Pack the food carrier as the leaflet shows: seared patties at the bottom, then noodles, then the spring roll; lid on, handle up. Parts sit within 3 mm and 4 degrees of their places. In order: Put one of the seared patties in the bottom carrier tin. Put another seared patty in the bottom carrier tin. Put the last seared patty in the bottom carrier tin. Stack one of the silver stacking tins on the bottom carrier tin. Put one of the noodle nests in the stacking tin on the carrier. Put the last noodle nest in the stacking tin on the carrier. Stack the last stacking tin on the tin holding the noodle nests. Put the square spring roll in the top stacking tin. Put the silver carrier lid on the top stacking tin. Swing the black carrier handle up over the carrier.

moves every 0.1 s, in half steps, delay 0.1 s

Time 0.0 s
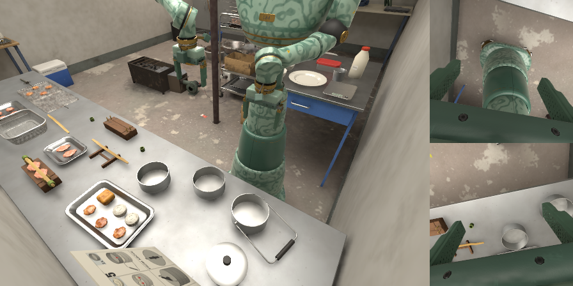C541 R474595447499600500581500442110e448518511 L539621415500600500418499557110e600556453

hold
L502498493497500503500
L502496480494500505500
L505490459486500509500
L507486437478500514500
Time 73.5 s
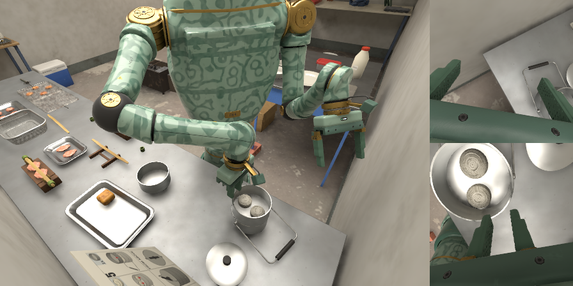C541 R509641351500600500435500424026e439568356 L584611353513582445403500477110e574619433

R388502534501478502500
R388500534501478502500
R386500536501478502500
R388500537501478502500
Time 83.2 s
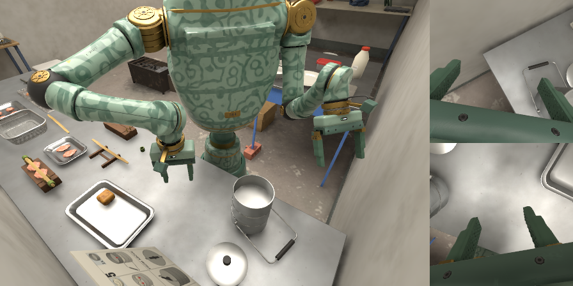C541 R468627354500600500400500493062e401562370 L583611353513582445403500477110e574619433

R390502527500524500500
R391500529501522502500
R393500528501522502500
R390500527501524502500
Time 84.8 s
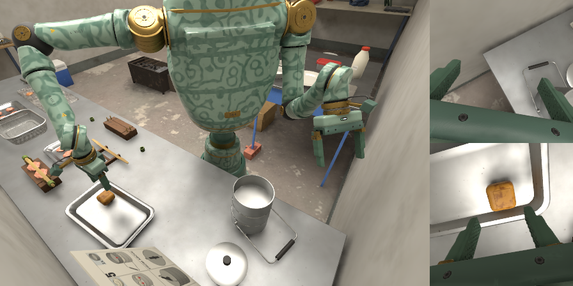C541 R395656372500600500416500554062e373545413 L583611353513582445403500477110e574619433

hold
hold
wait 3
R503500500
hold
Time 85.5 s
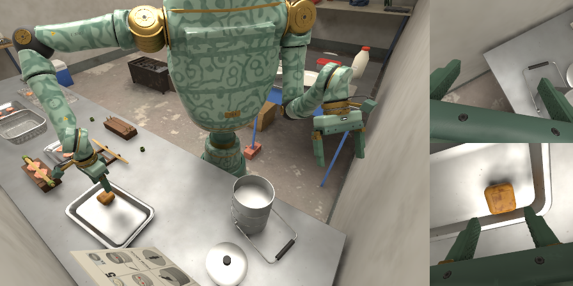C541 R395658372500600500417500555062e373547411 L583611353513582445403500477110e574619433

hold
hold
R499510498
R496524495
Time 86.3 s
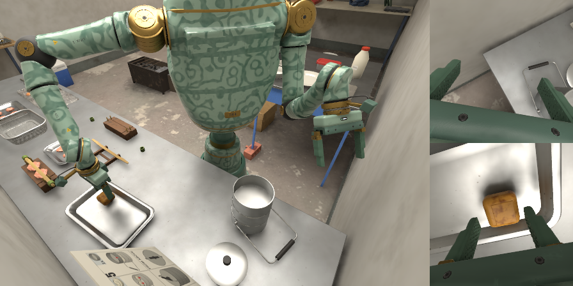C541 R394667370500600500417500555062e375552406 L583611353513582445403500477110e574619433

R500532500
R498522501
R500512503
hold
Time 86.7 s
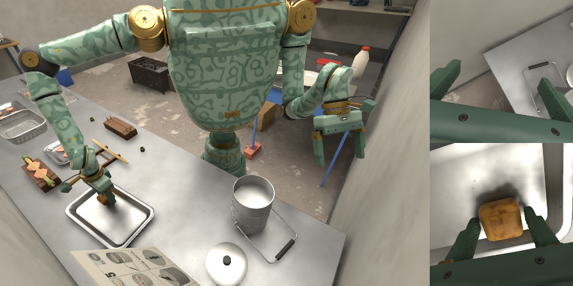C541 R394674370499600500417500555062e377557402 L583611353513582445403500477110e574619433

hold
R502498499500500500482
hold
hold
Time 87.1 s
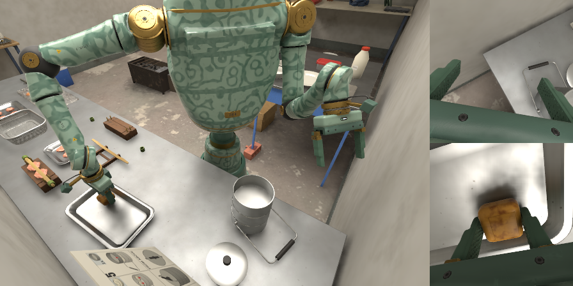C541 R394674370499600500417500555049e377557402 L583611353513582445403500477110e574619433

hold
hold
R500498500500500500493
R500498500500500500504
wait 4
R498484501
R498466501
R500446500
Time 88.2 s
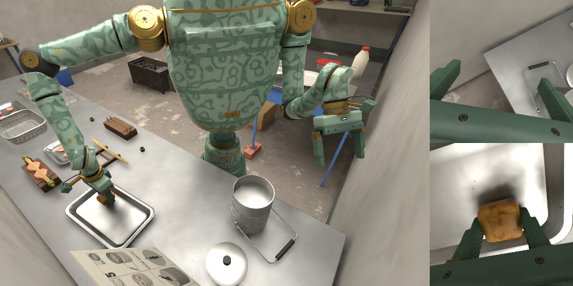C541 R394673370499600500417500555050e377556403 L583611353513582445403500477110e574619433

R504432499
R513418497
R525412495
R543430490
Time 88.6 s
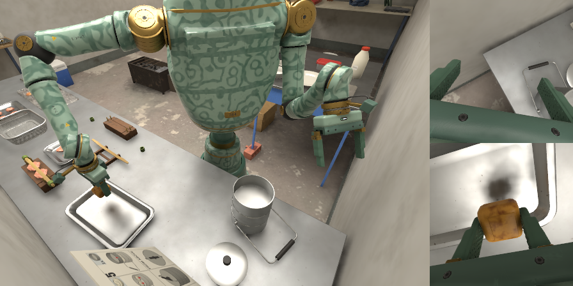C541 R395659370499600500417500555050e374548409 L583611353513582445403500477110e574619433

R562456484
R580480477
R589492475
R574498479
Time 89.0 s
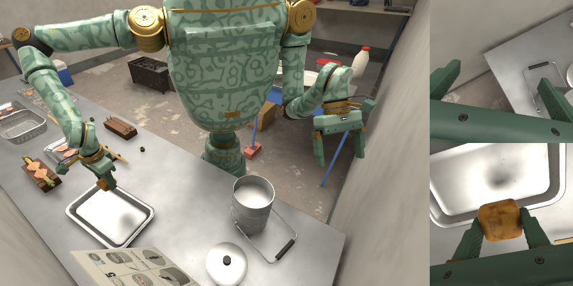C541 R407649366499600500417499555050e374547409 L583611353513582445403500477110e574619433

R549500487
R526500494499498498500
hold
hold
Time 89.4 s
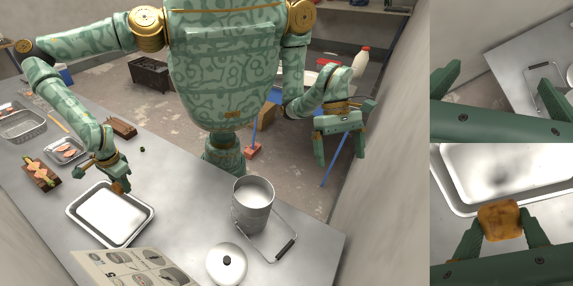C541 R419649363500600500416500555050e376552403 L584611353513582445403500477110e574619433

hold
hold
hold
R498500501
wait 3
B500500503
B500499511
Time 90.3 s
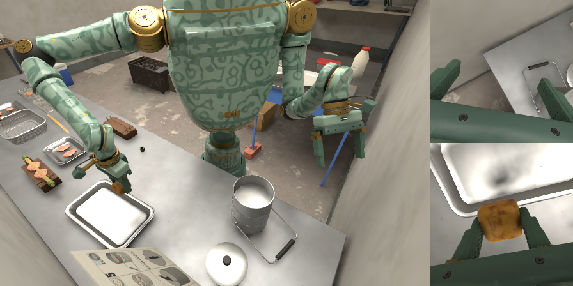C541 R419649363500600500416500555050e376552403 L583611353513582445403500477110e574619433

B499499523
B499499536
B498499548
B498499557
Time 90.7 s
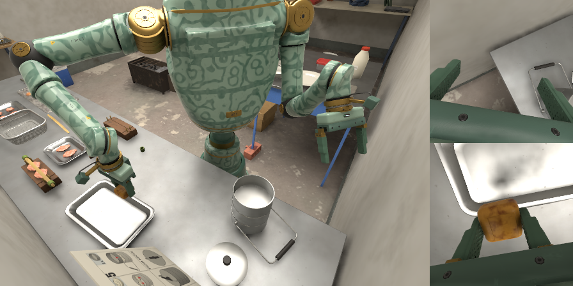C541 R424649358500600500413500549050e379552395 L589611359517582446404500471110e575619438

B498498566
B497498572
B497498577
B497498579
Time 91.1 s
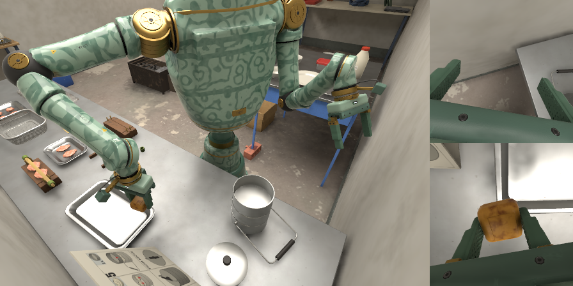C541 R442649345500600500405500532050e391552373 L604611376526582450411500454110e575619451

B497498580
B497498578
R498498501 B497498574
B498498569
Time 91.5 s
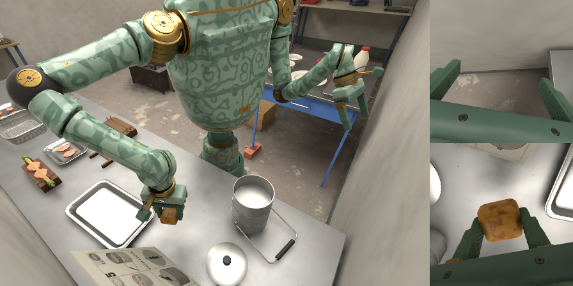C541 R470649334500600500400500507050e416552345 L619611405538582458426500433110e571619472

B498498560
B498499551
B498499539
B499499526
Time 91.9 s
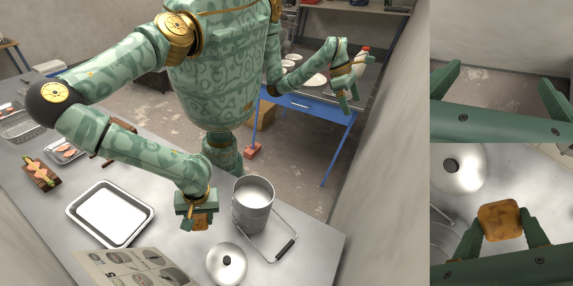C541 R488649330500600500400500492050e430552336 L624611423544582464437500422110e568619481

B500500514
hold
hold
hold
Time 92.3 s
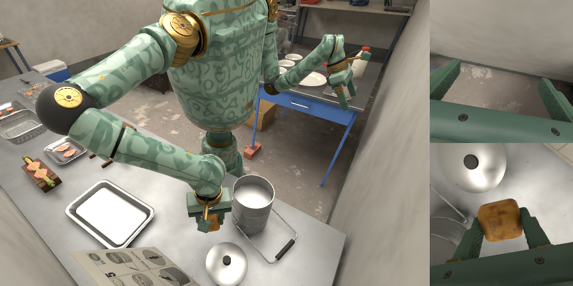C541 R494649330500600500401500487050e436552332 L625611430546582467441500419110e566619484

hold
R500494500500494500500
R501488502500486500500
R501480502500476500500
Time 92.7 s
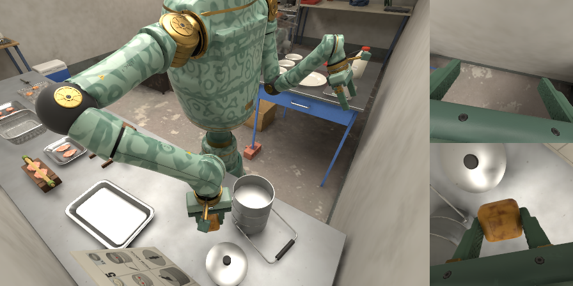C541 R494649330500600500401500485050e435552332 L625611430546582467441500419110e566619484

R501474502500468500500
R503470503500462500500
R505468503500460500500
R507470505500462500500
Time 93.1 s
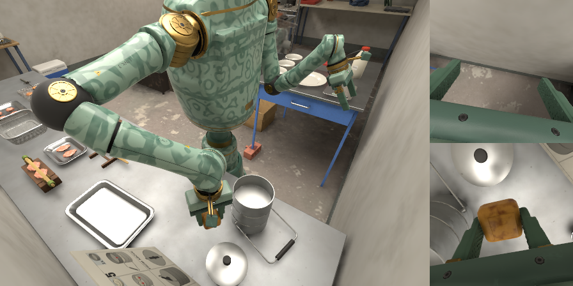C541 R494644330500600500407500464050e434550333 L625611430546582467441500419110e566619484

R510470505500462500500
R512472508502460499500
R515474511502460499500
R517478511500460500500
